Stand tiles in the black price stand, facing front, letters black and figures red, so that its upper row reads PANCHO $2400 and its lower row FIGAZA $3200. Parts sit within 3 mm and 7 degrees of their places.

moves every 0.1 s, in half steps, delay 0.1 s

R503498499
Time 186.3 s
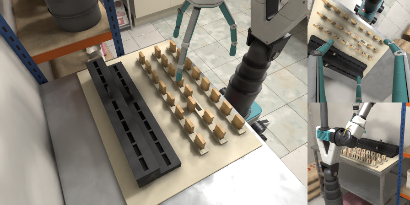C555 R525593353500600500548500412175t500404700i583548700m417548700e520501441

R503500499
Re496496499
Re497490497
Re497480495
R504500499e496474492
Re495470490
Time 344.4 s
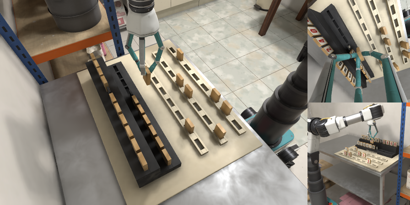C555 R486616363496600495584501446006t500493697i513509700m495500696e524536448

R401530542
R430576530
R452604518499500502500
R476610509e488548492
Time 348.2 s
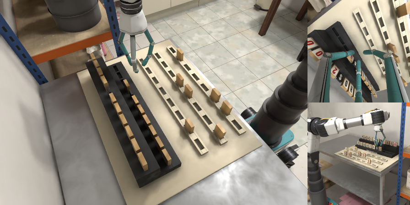C555 R483628383497600496584501446034t500477699i520512700m480511699e529543463

R624518604502502501500e580536624
R624520604502502501500e588544620
R623522602e597546612
R618528596501500503500
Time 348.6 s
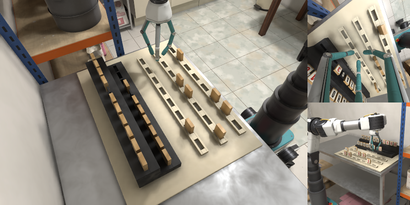C555 R502631399495600496583502445034t500477699i520512700m480511699e541547483

R607534586
R583540564502500501500
R552542540
R527532519
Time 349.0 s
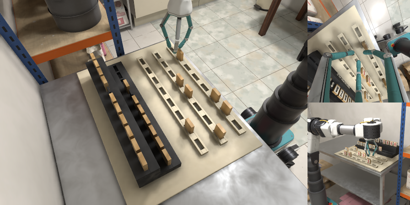C555 R518636413493600496583503445034t500477699i520512700m480511699e556555497

R512520508
hold
hold
R503498499
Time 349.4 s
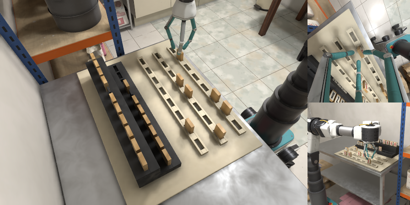C555 R522640415494600497583503445034t500477699i520512700m480511699e558557499

hold
R503500499t500503500i497499500m502499500
R503510499500502500500t500505500i495497500m504498500
R503522499t500505500m504498500
R503524499t500505500i495497500m504498500
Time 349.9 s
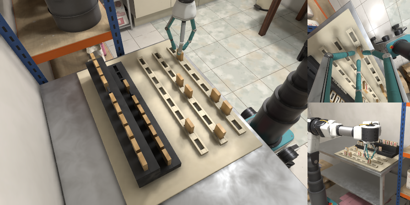C555 R522641415494600497583503444026t500481699i517510700m483509699e558557499

R503520499t500505500i495497500m504498500
R503512499t500505500i495497500m504498500
R501506498t500501500i499500500m504498500
Rt500499500m504498500
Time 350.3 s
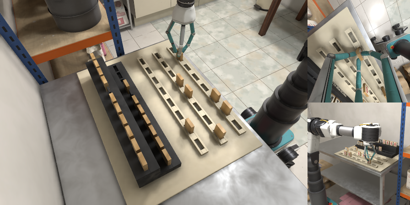C555 R522644415494600497583503444017t500486700i513508700m487507699e558557499

R499498497m504498500
R499498496i499499499m505498500
Rt500501500i498499499m501500500
Rt500506498i491495497m507497497
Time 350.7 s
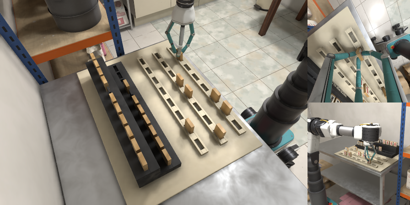C555 R521645415494600497583503444016t500485700i515508700m490505700e557557499

Rt500511496i484491494m513493494
R503494499t500513495i480489492m517491492
R503488499i481489492
R499466497m512496495
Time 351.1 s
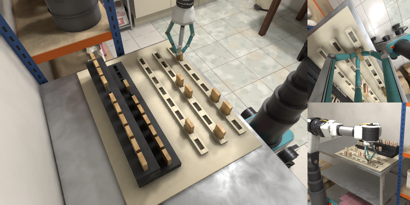C555 R521645415494600497583503444007t500491697i513508700m495499697e557557499

R494442494
R473416481m512497495
R448404465
R420408447i483487492
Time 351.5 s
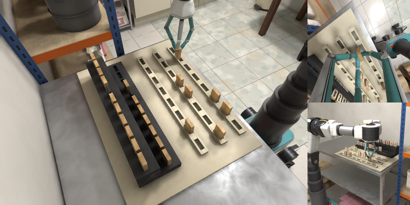C555 R519636414494600497583503444007t500492697i512509699m495499697e557556498

R400422433498498499500e431444432
R387438426
R380448422498498499500
R376452421498498499500m513499495
